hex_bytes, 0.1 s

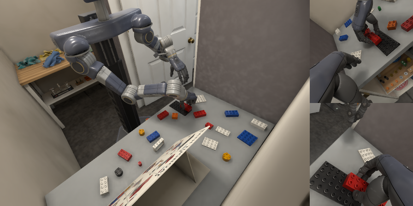R 108 619 626, 0 100 2, 74 -2 68, 25, tips 14 26 124, 23 66 125, 5 66 125, -10 43 56, -22 42 51. L 76 552 814, 0 100 0, -55 0 83, 96, tips 15 12 123, 21 -106 124, 4 -106 125, -13 -107 122, -28 -104 102. Base. Camera 651, -9 67 73, 99 13 0

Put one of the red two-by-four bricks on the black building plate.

800800800800800800E47800800800800800800800800800800800800800800800800800800800800800000800800800800800800800800800800800800800800800800800800
